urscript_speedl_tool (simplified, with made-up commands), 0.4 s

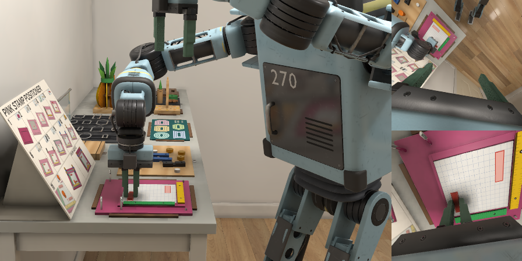R -150 481 1206, 0 100 0, 100 0 6, 14. L -45 97 1072, 0 100 0, 55 0 -84, 110. Base. Camera 1325, 1 25 97, 100 -4 0

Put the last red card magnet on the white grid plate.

right: speedl(in_tool([0.001, 0.000, -0.011, 0.00, 0.00, 0.00]), a=5)
right: rq_move(211)
left: speedl(in_tool([0.000, 0.000, 0.000, 0.00, 0.00, 0.00]), a=5)
left: rq_move(0)
set_base([0.000, 0.000, 0.000])
